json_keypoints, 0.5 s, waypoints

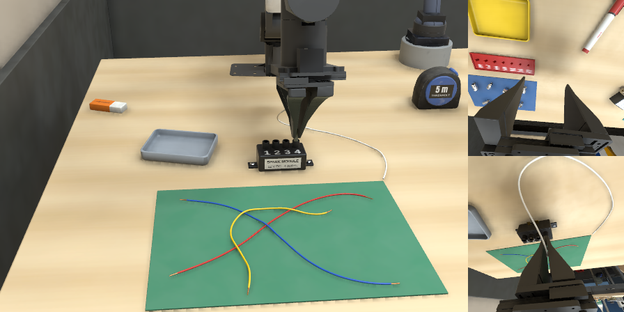R 426 -287 51, 28 3 -96, -13 99 -1, 4. L 399 296 118, -3 -2 -100, -3 100 -2, 75. Camera 1091 -337 386, -87 -5 -49, -5 100 -1
{"right": {"points": [392.1, -290.6, 166.3, 427.5, -299.5, 51.3, 424.4, -275.4, 51.1]}, "left": {"points": [401.9, 298.6, 237.9, 397.5, 343.8, 117.2, 400.3, 248.9, 118.8]}}

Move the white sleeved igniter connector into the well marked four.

{"right": {"points": [391.6, -290.7, 164.0, 427.2, -297.4, 49.1, 424.6, -277.6, 48.9]}, "left": {"points": [401.9, 298.4, 237.9, 397.5, 343.7, 117.1, 400.2, 248.8, 118.8]}}
